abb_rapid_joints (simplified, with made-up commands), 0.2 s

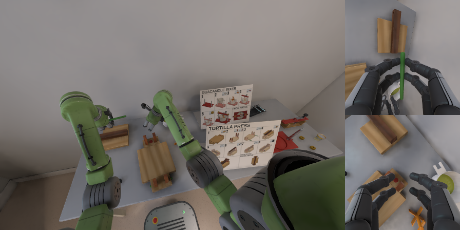R joints -18 -9 90 35 52 -116 97, 561 20 191, 25 32 -91, 80 -61 0, 29, tips 18 -23 146, 18 23 146, -18 23 146, -18 -23 146. L joints 2 -6 66 88 64 -156 -109, 554 227 290, 53 7 -85, 84 11 53, 5, tips 18 10 146, 18 -10 146, -18 -10 146, -18 10 146. Torso joints 749. Base. Camera 113 -15 745, 66 -15 -74, -22 -98 0
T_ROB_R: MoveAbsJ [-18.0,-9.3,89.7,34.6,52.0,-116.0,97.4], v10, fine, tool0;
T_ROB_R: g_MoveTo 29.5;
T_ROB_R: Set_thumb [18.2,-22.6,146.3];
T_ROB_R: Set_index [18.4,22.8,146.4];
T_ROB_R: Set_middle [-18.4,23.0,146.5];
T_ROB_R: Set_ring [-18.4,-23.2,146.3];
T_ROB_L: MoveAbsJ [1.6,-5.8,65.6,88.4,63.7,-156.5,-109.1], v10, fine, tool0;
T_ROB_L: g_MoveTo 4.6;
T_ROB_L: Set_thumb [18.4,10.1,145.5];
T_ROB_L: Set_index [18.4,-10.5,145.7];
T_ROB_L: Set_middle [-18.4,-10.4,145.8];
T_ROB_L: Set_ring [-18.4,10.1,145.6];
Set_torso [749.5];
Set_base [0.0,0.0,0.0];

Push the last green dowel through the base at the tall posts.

T_ROB_R: MoveAbsJ [-17.7,-24.2,96.8,43.2,52.8,-117.5,98.4], v300, fine, tool0;
T_ROB_R: Set_thumb [18.2,-22.7,146.3];
T_ROB_R: Set_index [18.4,22.9,146.4];
T_ROB_R: Set_middle [-18.4,22.6,146.4];
T_ROB_R: Set_ring [-18.4,-22.5,146.2];
T_ROB_L: MoveAbsJ [1.5,-11.6,58.0,96.2,52.8,-143.3,-119.6], v300, fine, tool0;
T_ROB_L: g_MoveTo 0.0;
T_ROB_L: Set_thumb [18.4,1.4,141.7];
T_ROB_L: Set_index [18.4,3.3,139.8];
T_ROB_L: Set_middle [-18.4,4.4,138.9];
T_ROB_L: Set_ring [-18.4,-3.8,139.7];
Set_torso [748.3];
